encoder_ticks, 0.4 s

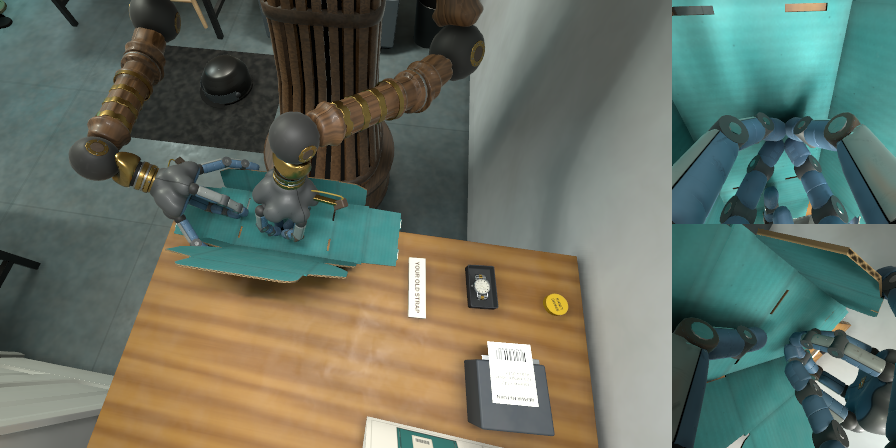R joints 55 18 -63 90 69 -88 -69, 608 -66 848, -1 81 -59, 16 58 80, 32, tips 0 -37 179, 112 0 176, 0 15 179, -112 0 176. L joints 46 27 -82 103 29 -89 -93, 619 37 822, 19 -21 -96, 72 69 -1, 9, tips 0 15 179, 12 1 178, -1 -14 179, -14 0 179. Torso joints 442. Base. Camera 881 234 1531, -38 -10 -92, -17 98 -4
2674,2249,1332,3071,2831,1048,1260,32,0,-37,179,112,0,176,0,15,179,-112,0,176,2568,2354,1114,3217,2376,1039,992,9,0,15,179,12,1,178,-1,-14,179,-14,0,179,442,0,0,2048

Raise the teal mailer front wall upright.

2671,2252,1333,3068,2834,1049,1261,32,0,-37,179,89,0,182,0,15,179,-89,0,182,2568,2351,1112,3199,2373,1055,986,26,0,32,187,25,0,185,0,-14,179,-13,1,179,440,0,0,2048
